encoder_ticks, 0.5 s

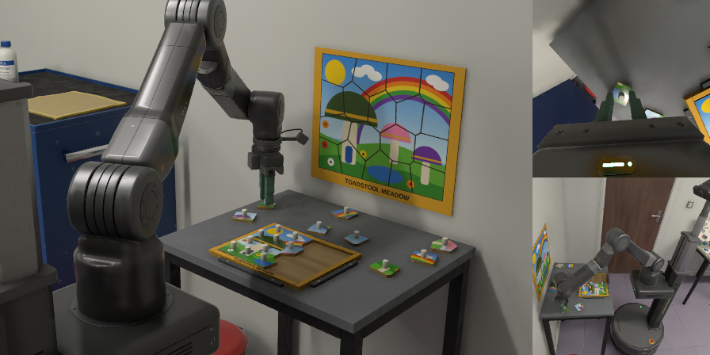R joints -26 62 59 0 59 56, 665 222 828, 0 0 -100, -50 -87 0, 27. Torso joints 458. Base. Camera -597 -908 1454, 70 63 -32, 67 -74 1
1754,2757,2718,2049,2716,2684,27,458,0,0,2048

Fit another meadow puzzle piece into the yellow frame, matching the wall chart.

1754,2764,2717,2048,2711,2684,0,459,0,0,2048
